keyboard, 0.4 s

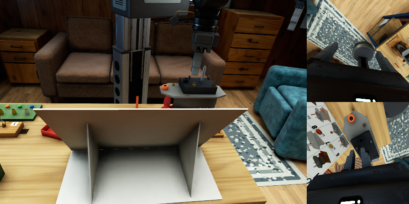R 148 234 570, 0 100 0, 13 0 99, 18. L 565 116 796, 0 100 0, -80 0 -61, 110. Base. Camera 484, 4 54 84, 100 -8 0

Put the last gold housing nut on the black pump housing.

R> a12 r3 w10 q45
